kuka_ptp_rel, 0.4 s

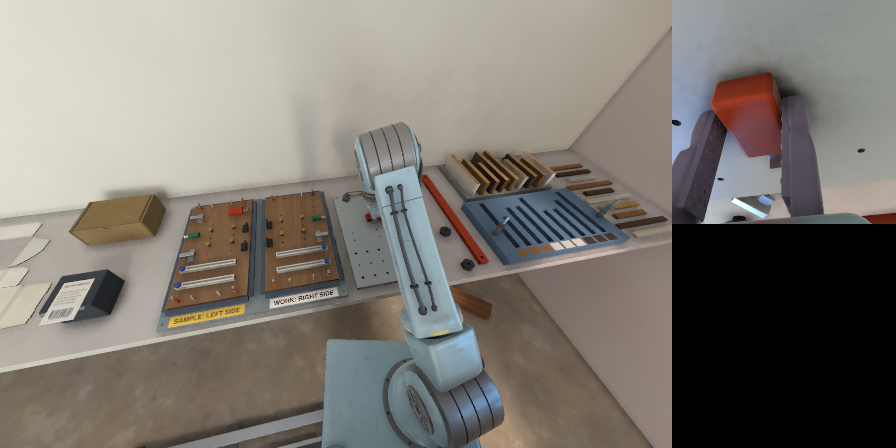R joints -22 49 -20 92 3 48 62, 622 69 16, 2 -8 -100, 98 21 1, 36. Torso joints 487. Base. Head 2 49. Camera 18 187 654, 65 2 -76, 3 -100 0

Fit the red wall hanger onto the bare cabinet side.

PTP_REL {A1 0.09, A2 -0.03, A3 -0.03, A4 0.04, A5 0.01, A6 0.20, A7 0.00}
GRIP(0.0)
